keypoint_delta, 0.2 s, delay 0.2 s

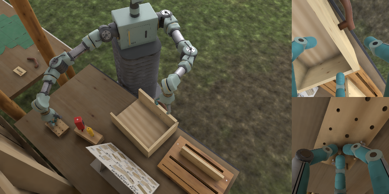R -617 1335 598, -3 100 -3, -69 -4 -72, 12, tips 0 -14 146, 12 7 146, -12 7 147. L 148 1165 644, 1 100 1, 70 -1 71, 90, tips 0 53 147, 46 -26 147, -46 -27 146. Base. Camera 2141, 2 86 52, 100 -2 0

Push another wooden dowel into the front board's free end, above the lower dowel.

R500501500494501493506501505t500504500i496498500m504498500 L500500500504500503497500497t500501500i500500500m500500500 B500500500
